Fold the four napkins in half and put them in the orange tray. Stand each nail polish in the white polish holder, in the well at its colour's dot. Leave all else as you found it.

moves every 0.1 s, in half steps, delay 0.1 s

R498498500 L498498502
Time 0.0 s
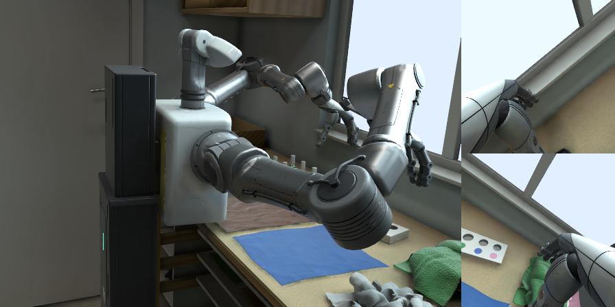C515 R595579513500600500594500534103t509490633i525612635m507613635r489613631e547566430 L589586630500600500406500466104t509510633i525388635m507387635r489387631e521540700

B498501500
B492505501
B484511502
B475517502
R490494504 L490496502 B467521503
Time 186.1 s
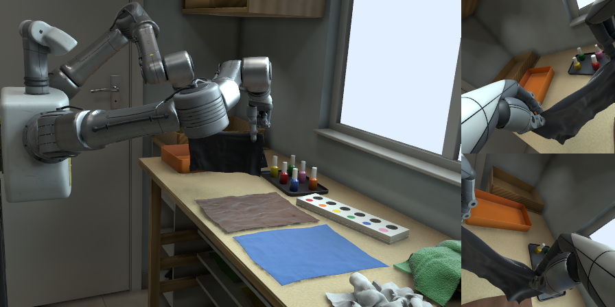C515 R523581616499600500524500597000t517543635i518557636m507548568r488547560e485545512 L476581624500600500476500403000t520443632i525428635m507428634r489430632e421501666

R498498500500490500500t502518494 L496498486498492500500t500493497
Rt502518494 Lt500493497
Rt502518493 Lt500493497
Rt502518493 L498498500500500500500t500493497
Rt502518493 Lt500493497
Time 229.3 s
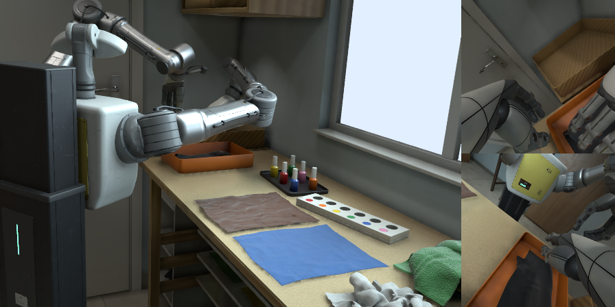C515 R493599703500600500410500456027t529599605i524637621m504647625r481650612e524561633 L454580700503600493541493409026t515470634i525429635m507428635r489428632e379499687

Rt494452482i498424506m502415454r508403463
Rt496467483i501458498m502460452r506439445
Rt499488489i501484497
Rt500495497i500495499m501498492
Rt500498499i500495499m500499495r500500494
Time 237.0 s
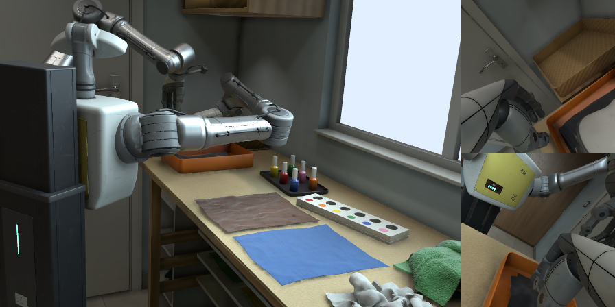C515 R476604690477597495404476483000t522547587i519551634m506547580r489543571e537571619 L454580700503600493541493409026t515470634i525429635m507428635r489428632e379499687

R538468526502526492500e506468492
R534472524502524492500
R528474520502526492500
R524478518500526492500
R522480518500526494500
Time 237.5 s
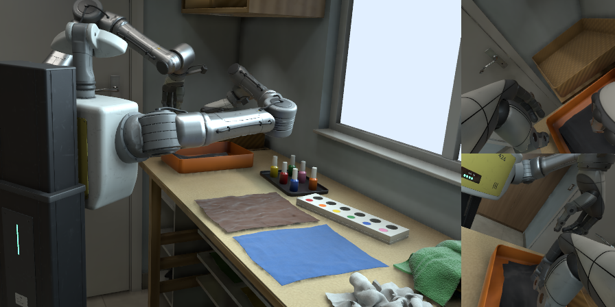C515 R485597697483599500402483505000t522547587i519552635m506547580r489543571e539564616 L454580700503600493541493409026t515470634i525429635m507428635r489428632e379499687

R522482518500526496500
R520484518498528496500
R520484516498528496500
R520482516498528496500
R520482516498526494500
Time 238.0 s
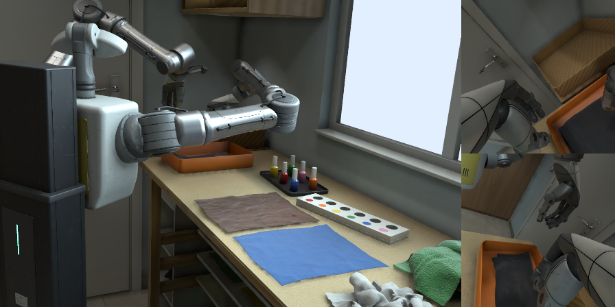C515 R491594701486599501405486527000t522547587i519552635m506547580r489543571e540560613 L454580700503600493541493409026t515470634i525429635m507428635r489428632e379499687

R520484516498526494500e500478494
R518486516500526496500e502478490
R518486516500528496500
R516486516498528496500
R516486514498526494500
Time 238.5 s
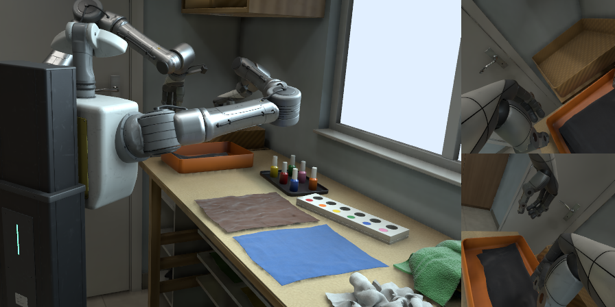C515 R497590706490600502414490549000t522547587i519552635m506547580r489543571e540555610 L454580700503600493541493409026t515470634i525429635m507428635r489428632e379499687

R514488514498526494500
R512488514498526496500
R512490514498528496500
R514490514498528496500
R512490514500526494500
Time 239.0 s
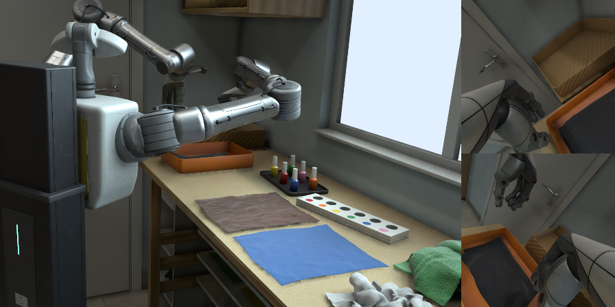C515 R501587710495600501429495571000t522547587i519552635m506547580r489543571e540550609 L454580700503600493541493409026t515470634i525429635m507428635r489428632e379499687

R510494512500526494500
R508494512498526494500
R506496510498524496500e494484502
R504496508500520496500e494484502
R502496506500514498500
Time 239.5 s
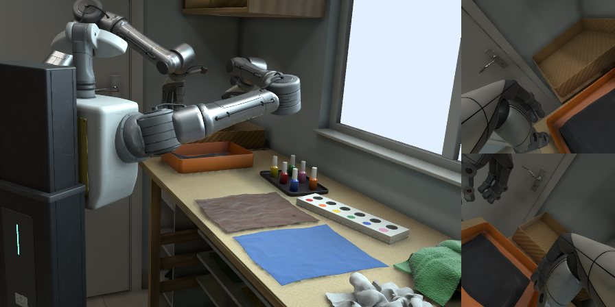C515 R504587713499600500445499583000t522547587i519552635m506547580r489543571e540546608 L454580700503600493541493409026t515470634i525429635m507428635r489428632e379499687

R500498504500510498500
R500498502500506498500
hold
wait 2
Rt500501502i499503501m500500501
Rt498499519i499518504m500501512r500499505
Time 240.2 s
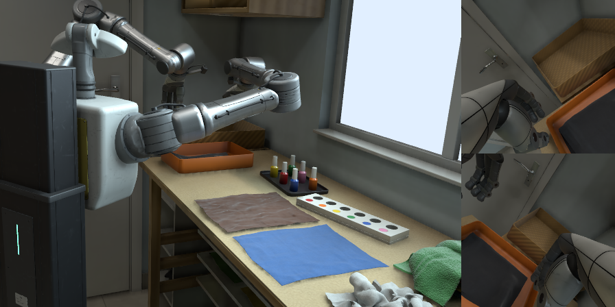C515 R505586714500600500450500587000t522548587i519553635m506547580r489543571e539545608 L454580700503600493541493409026t515470634i525429635m507428635r489428632e379499687

Rt493481541i501536505m499510534r499501526
Rt489457544i503545501m499540549r498529554
Rt489446527i505539498m500557542r498559554
Rt493461508i506529495m501548520r501560533
R496498498t497481499i504518496m501528503r501539507
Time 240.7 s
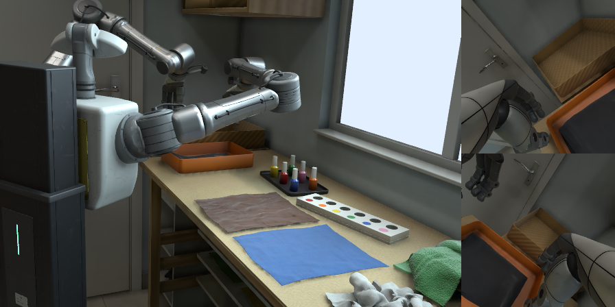C515 R505586714500600500450500587076t511502635i522599638m505591635r487582631e539545608 L454580700503600493541493409026t515470634i525429635m507428635r489428632e379499687

Rt499493498m501515499r501519498
Rr500511498
hold
B499499497
Rt500499500 B495496488
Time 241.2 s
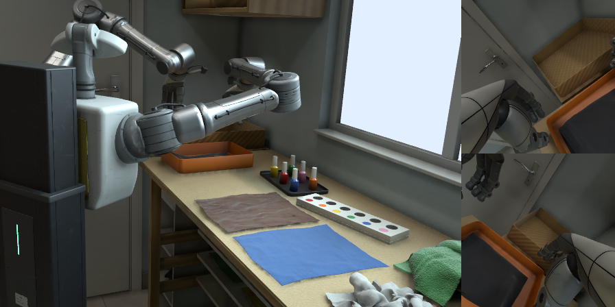C515 R505587714500600500450500587103t509490633i525612635m507613635r488613631e539545608 L454580700503600493541493409026t515470634i525429635m507428635r489428632e379499687

B489492475
B483488461
B477484449
B473480439
B469478431
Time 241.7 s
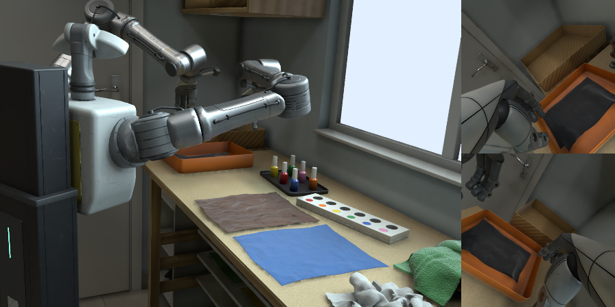C515 R525586685500600500463500593103t509490633i525612635m507613635r488613631e543544574 L472580678502600493527492404026t515470634i525429635m507428635r489428632e396499677

B466477425
B464476421
B464476420
B465477421
B467478426
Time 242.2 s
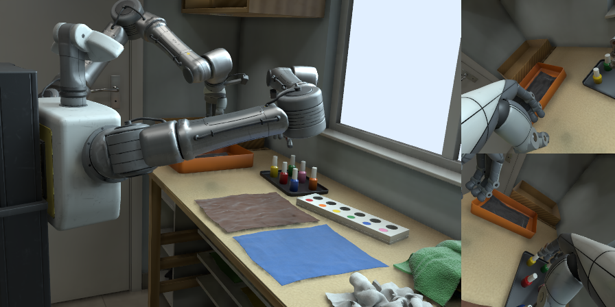C515 R548586629500600501488499599103t509490633i525612635m507613635r488613631e540544524 L496580636500600493502493400026t515470634i525429635m507428635r489428632e419499656

B470479432
B474481441
B478485451
B484489464
B490493477
